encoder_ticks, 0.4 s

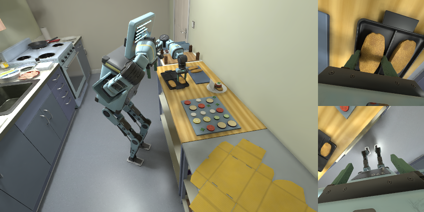R joints 154 21 -77 114 131 -98 100, 296 -45 306, 0 0 -100, 0 -100 0, 110. L joints -16 112 33 121 97 -71 -10, 412 375 41, 0 0 -100, -81 -59 0, 61. Torso joints 391. Base. Camera 725 -986 823, -30 72 -62, 94 35 -6
3798,2292,1171,3347,3542,937,3180,110,1871,3317,2423,3428,3154,1237,1929,61,391,0,0,2048

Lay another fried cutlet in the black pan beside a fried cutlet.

3798,2292,1171,3347,3542,937,3180,110,1867,3317,2422,3429,3153,1241,1928,60,391,0,0,2048
